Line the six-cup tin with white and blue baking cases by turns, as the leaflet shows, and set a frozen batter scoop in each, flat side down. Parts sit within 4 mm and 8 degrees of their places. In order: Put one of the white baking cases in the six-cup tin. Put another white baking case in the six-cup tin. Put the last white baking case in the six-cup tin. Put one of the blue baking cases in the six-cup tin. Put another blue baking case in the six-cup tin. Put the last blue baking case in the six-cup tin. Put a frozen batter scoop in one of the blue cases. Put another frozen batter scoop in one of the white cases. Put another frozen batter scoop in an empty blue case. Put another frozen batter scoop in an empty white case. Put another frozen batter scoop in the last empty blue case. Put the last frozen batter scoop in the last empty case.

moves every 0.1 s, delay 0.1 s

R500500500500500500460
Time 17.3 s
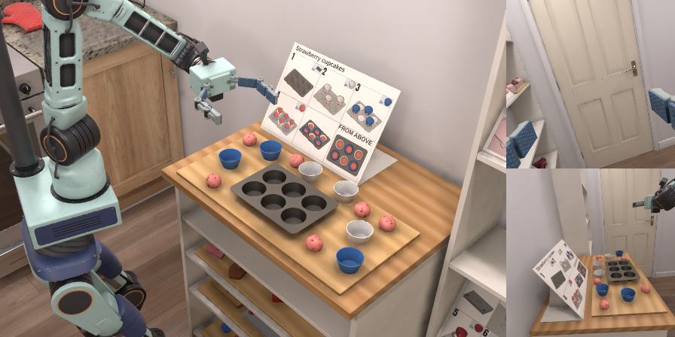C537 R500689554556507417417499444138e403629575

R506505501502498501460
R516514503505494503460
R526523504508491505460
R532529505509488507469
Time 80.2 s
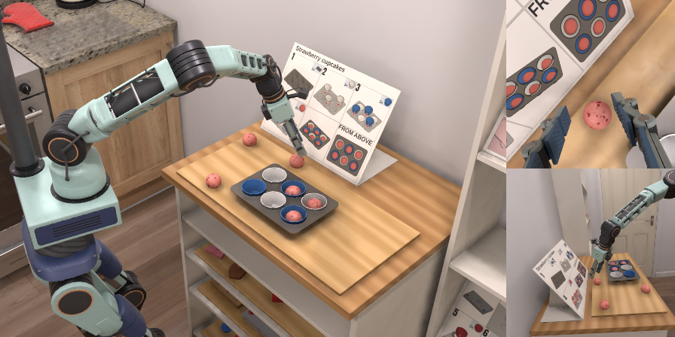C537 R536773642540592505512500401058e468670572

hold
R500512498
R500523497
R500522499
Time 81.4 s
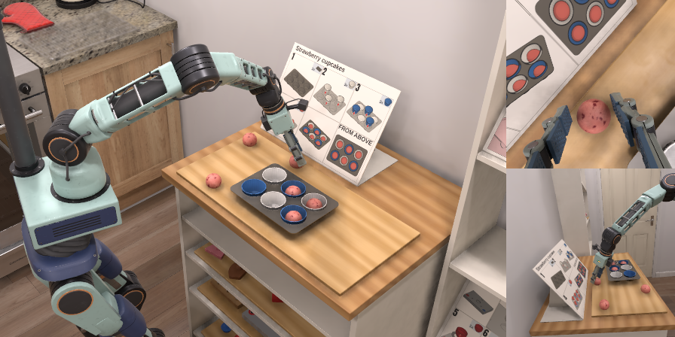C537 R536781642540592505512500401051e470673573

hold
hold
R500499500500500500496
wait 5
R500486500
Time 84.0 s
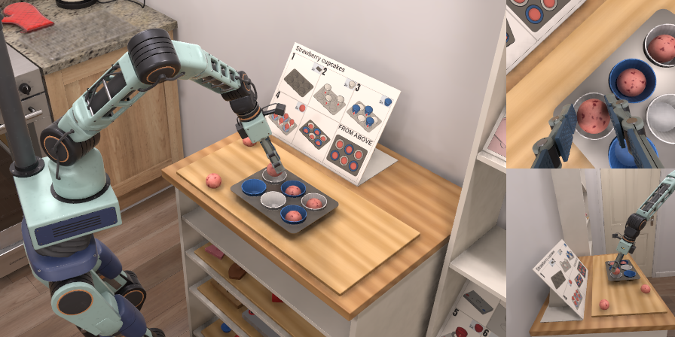C537 R518771617539592509521500402041e452655552

R500510500
R500505500
R500502500500499499518
hold
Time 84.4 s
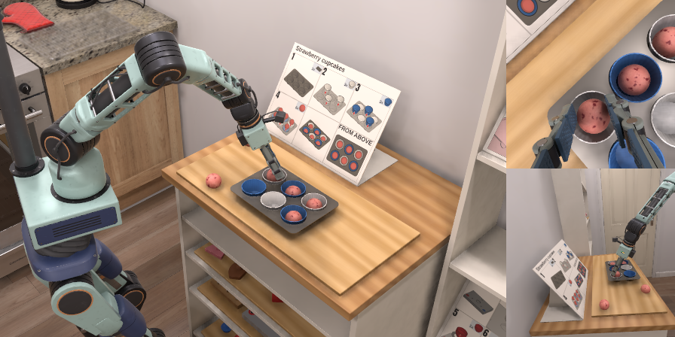C537 R518776617539592509521500402041e455657553

R500500500500500500500
hold
R500500500
hold
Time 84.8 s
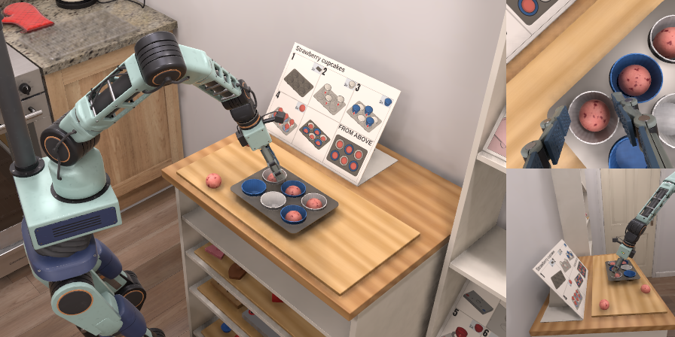C537 R518776617540591509522500402059e455656553

hold
R498490505
R496481512500501500500
R491484527500502501500e500496514
R486493541499502501500e509502525
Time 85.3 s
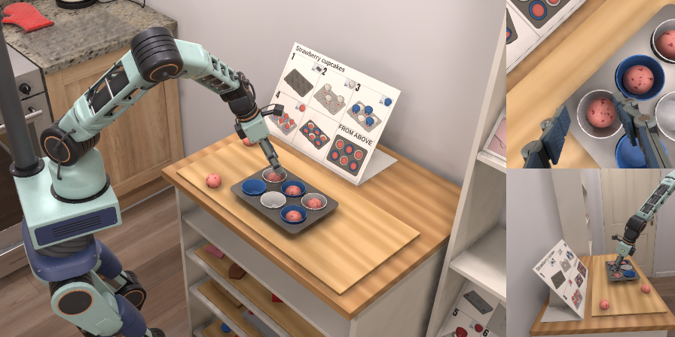C537 R517771621540591508521500402059e453654554

R484499548499503501500e512505532
R484500550500503500500e511507535
R484500549500502500500e510508535
R484500547500502501500e509509535
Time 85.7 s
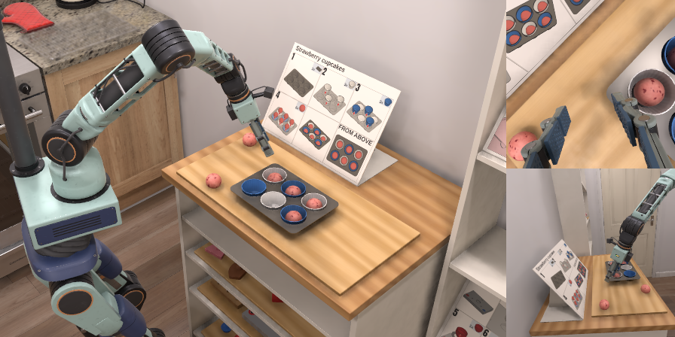C537 R510770642539592506517500401059e457656567

R484501548500503501500e508511536
R484502547e507512536
R486503541501502500500e505512532
R489504534
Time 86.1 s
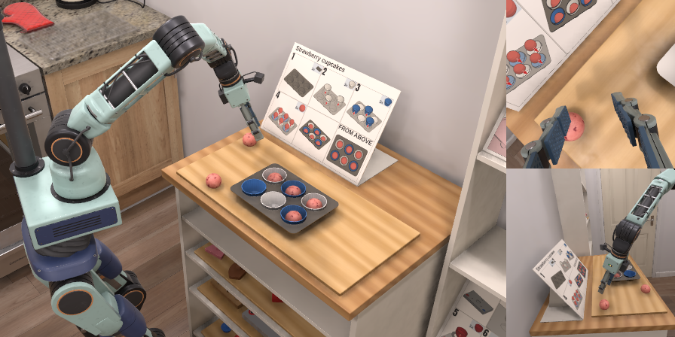C537 R503770662538592504513499401059e461661583

R492506523500501500500
R495506513
R498504505
R500501501501500500500
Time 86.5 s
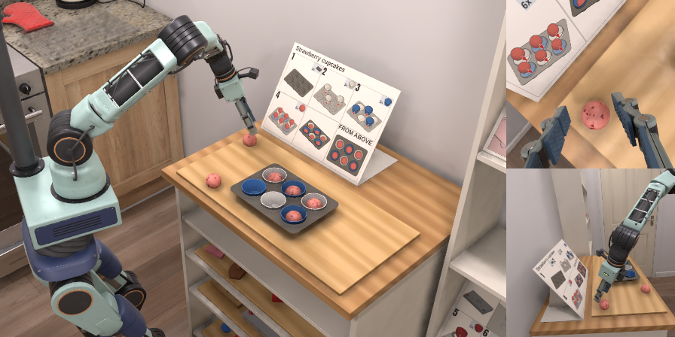C537 R500773671538592503511499401059e462665593

hold
R500500500
R500502500
R500512499
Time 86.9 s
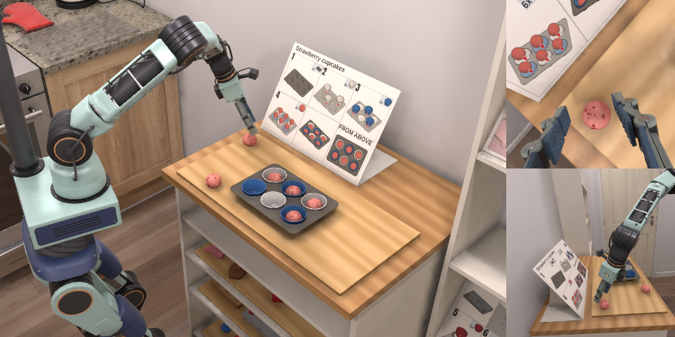C537 R501773671538592504511500401059e462665593

R500522498
R500521499
R500512500
R500505499
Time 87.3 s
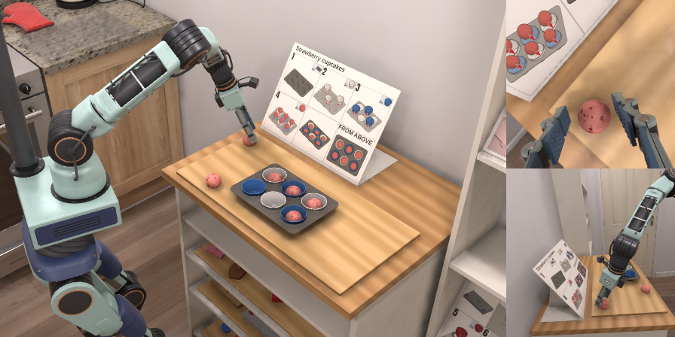C537 R501781671538592504511500401059e464668595

hold
hold
R500500500500500500480
hold
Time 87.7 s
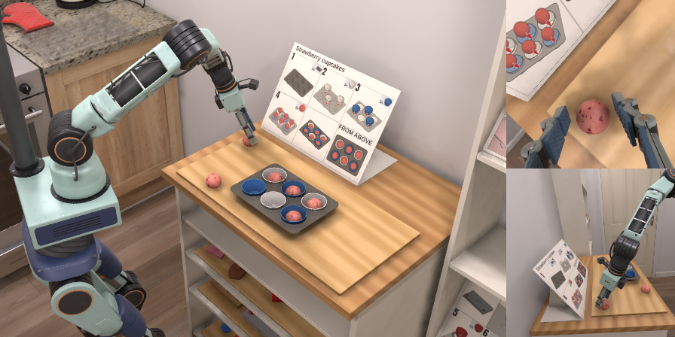C537 R501781671538592504511500401059e464669595

hold
hold
hold
hold
R500499500500500500496
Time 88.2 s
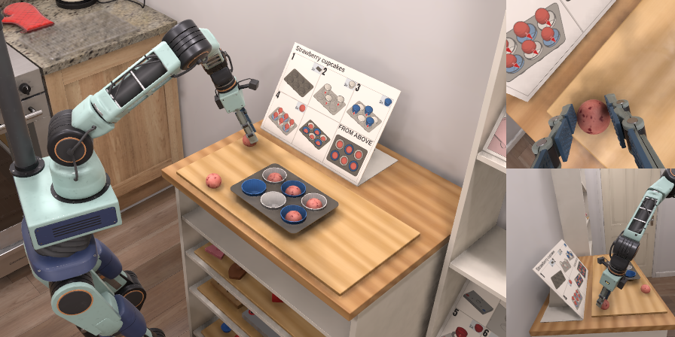C537 R501781671538592504511500401041e464669595

hold
hold
hold
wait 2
R500486501e499495494
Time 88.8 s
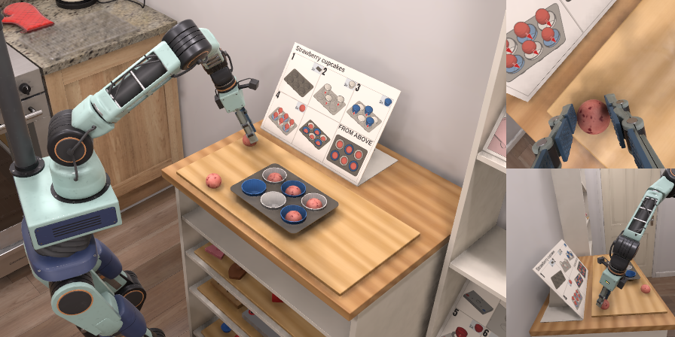C537 R501781670538592504511500401041e464669595

R500471498
R501464484500499500500
R501468471
R502480457500499501500
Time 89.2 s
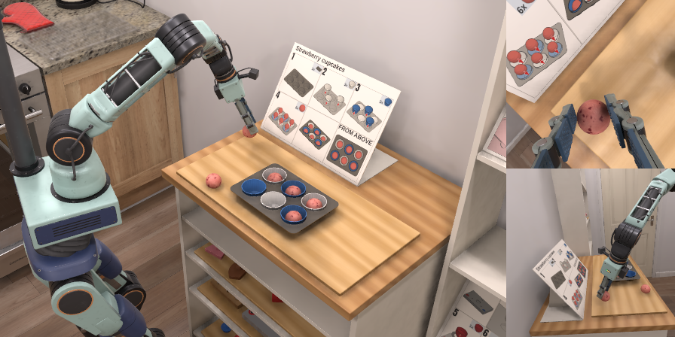C537 R501769666538592505512500401041e461663590

R503493449500499501500e488482459
R504499445500498500500e486484458
R503500445e483485461
R503500445499499501500
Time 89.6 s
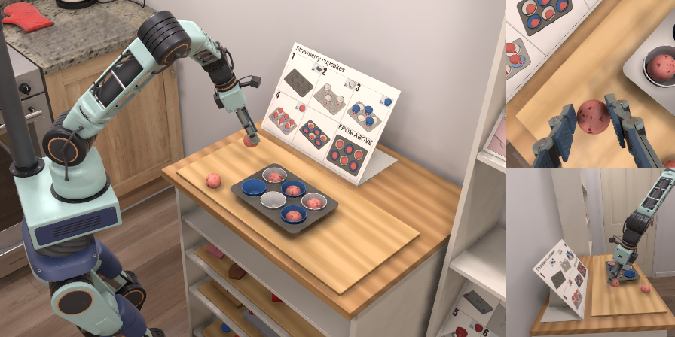C537 R502766644538592506515501401041e455653572

R503500446499499501500
R503501446499498500500
R503501447e478491468
R503503451500499500500
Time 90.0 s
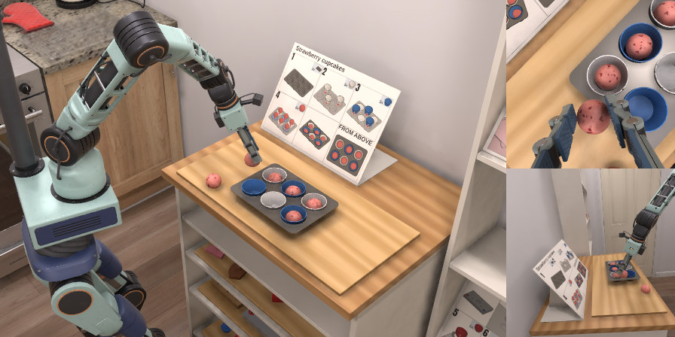C537 R503766620538592507517500402041e445647557

R502505459
R501506473499499500500
R501507484
R501505493
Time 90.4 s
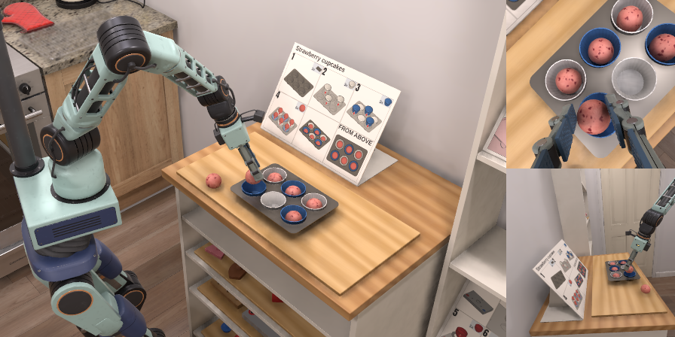C537 R504768605538592507519500402041e438645547

hold
hold
hold
R500510500
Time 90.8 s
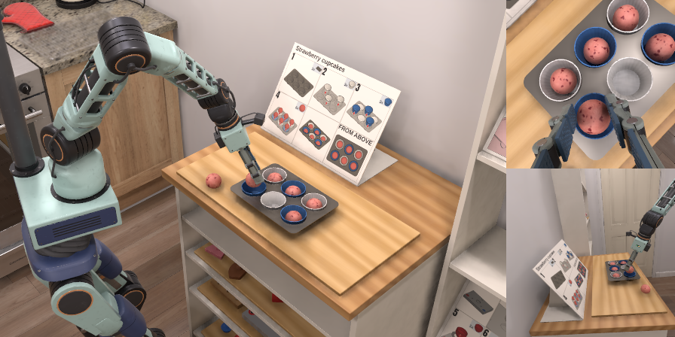C537 R504769604538592507519500402041e438646547

R499518500
R500517500
R500510500
R500505500
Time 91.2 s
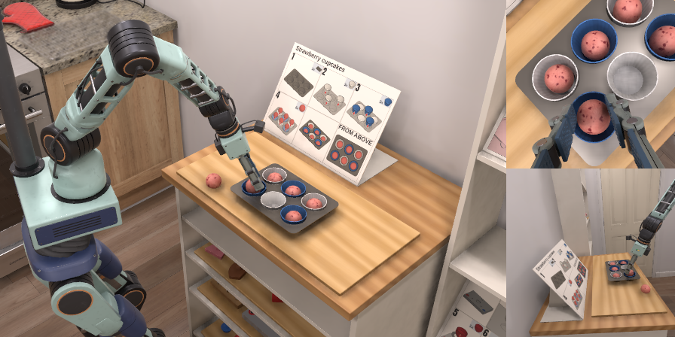C537 R504775604538592507519500402041e442648548

R500502500500500500518
hold
hold
hold
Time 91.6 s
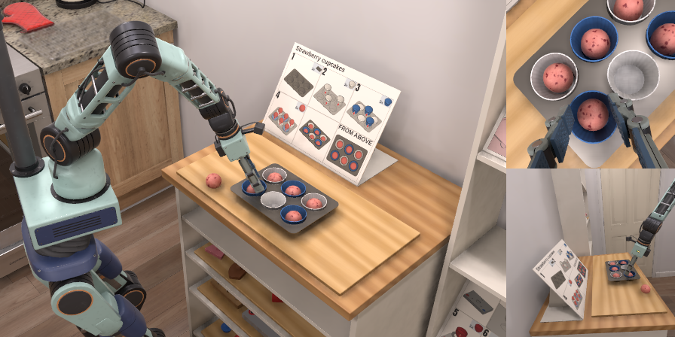C537 R504776604538592507519500402055e443649548

hold
hold
R496490502500500501500
R490481505500499502500e485490497
R476484512500497502500e485489501
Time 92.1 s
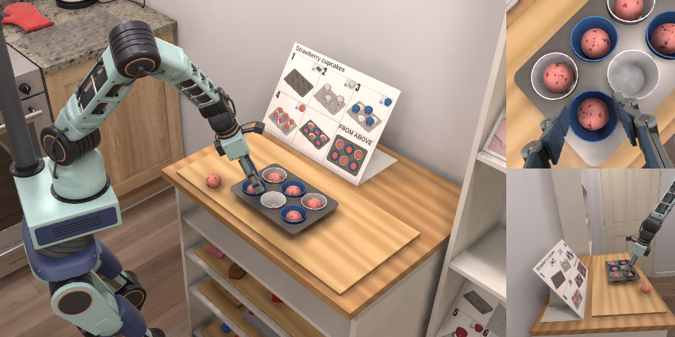C537 R503774604537593507519500402059e442647548

R464493519499496503500
R457499523499496504500
R457501523499496505500
R463503519499497504500
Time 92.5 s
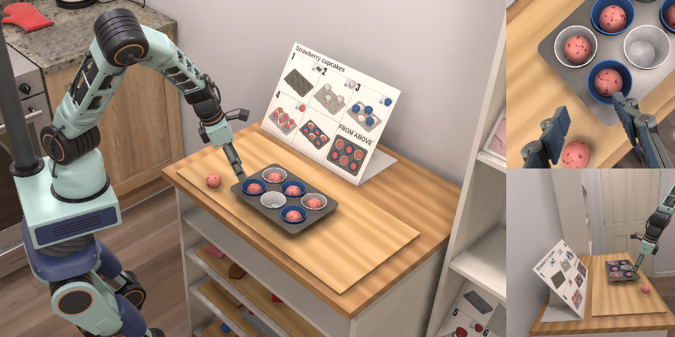C537 R489770612533594508524500403059e436642552

R470505515499497504500
R480506511
R488507506500499502500
R496505503
